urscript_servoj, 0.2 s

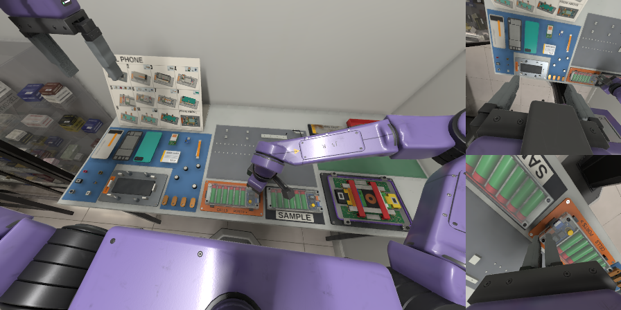R joints 112 30 64 130 74 79 -167, 325 -55 848, 0 0 -100, -86 51 0, 12. L joints 170 55 41 94 6 -143 84, 406 346 1199, 0 0 -100, 0 -100 0, 94. Torso joints 680. Base. Head 7 58. Camera 118 9 1382, 53 7 -85, 12 -99 0
servoj([1.9597, 0.5198, 1.1205, 2.2674, 1.2924, 1.3781, -2.9221]) # right
rq_move(222) # right
servoj([2.9628, 0.9518, 0.7177, 1.6463, 0.1038, -2.4960, 1.4725]) # left
rq_move(0) # left
set_torso([0.680])
set_base([0.000, 0.000, 0.0000])
set_head([0.1237, 1.0112])

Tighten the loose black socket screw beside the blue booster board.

servoj([1.9603, 0.5212, 1.1203, 2.2677, 1.2929, 1.3793, -2.9196]) # right
set_base([0.000, 0.000, 0.0004])
